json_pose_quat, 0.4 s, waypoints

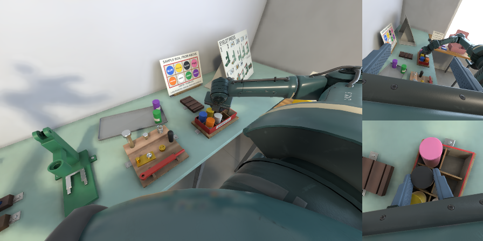R 388 -491 68, 29 -50 -82, -87 -50 0, 37. L 500 149 431, -2 -100 -7, -100 2 7, 110. Base. Head -36 45. Camera 95 -48 468, 57 -42 -70, -59 -81 0
{"right": {"position": [0.388, -0.491, 0.068], "rotation": [0.150, 0.825, -0.478, 0.262], "gripper": 0.037}, "left": {"position": [0.500, 0.149, 0.431], "rotation": [0.504, 0.528, -0.506, 0.460], "gripper": 0.110}, "base": [0.000, 0.000, 0.000], "head": [-0.633, 0.781]}

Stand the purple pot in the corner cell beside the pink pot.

{"right": {"position": [0.388, -0.491, 0.069], "rotation": [0.149, 0.825, -0.477, 0.262], "gripper": 0.052}, "left": {"position": [0.500, 0.149, 0.430]}}
